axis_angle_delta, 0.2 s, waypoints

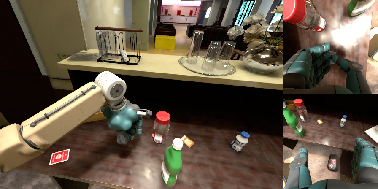R 589 -308 950, 56 51 -66, 71 -71 6, 156, tips 0 -96 181, 43 93 184, 14 93 184, -14 93 184, -43 93 184. L 559 231 866, 22 -3 -97, -84 -52 -18, 3, tips 0 17 179, 43 -12 183, 14 -12 183, -14 -12 183, -43 -12 183. Camera 320 -49 1317, 62 55 -56, 68 -73 3

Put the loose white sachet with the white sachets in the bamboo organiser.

right position: 0.0 0.0 0.0; rotation: -0.74 -0.56 -0.37 0.1
left position: 1.4 2.1 1.2; rotation: -0.10 -0.96 0.25 9.3; gripper: 0.1; thumb: 0.0 -0.1 0.0; index: 0.0 0.0 0.0; middle: 0.0 0.0 0.0; ring: 0.0 0.0 0.0; little: 0.0 0.0 0.0
